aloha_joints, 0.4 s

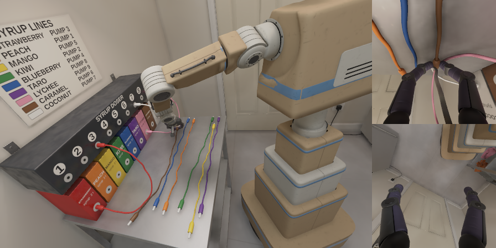R joints -15 138 25 136 -55 31 73, 272 -345 285, 0 0 -100, 0 100 0, 126, tips 0 -74 146, 0 74 147. L joints 33 86 -80 90 -7 5 -14, 360 539 19, 56 -17 -81, 29 96 1, 11, tips 0 19 147, 0 -9 148. Torso joints 542. Base. Camera -477 569 609, 82 -8 -57, -25 -94 -22
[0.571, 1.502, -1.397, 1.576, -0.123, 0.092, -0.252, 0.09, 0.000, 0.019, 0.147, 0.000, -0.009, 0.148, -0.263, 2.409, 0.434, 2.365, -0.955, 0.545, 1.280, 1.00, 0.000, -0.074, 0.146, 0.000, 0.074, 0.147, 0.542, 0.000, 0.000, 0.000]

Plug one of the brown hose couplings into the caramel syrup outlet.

[0.579, 1.515, -1.389, 1.589, -0.142, 0.098, -0.246, 0.00, 0.000, -0.001, 0.139, 0.000, 0.018, 0.133, -0.260, 2.408, 0.434, 2.368, -0.956, 0.545, 1.281, 1.00, 0.000, -0.074, 0.146, 0.000, 0.074, 0.147, 0.542, 0.000, 0.000, 0.000]
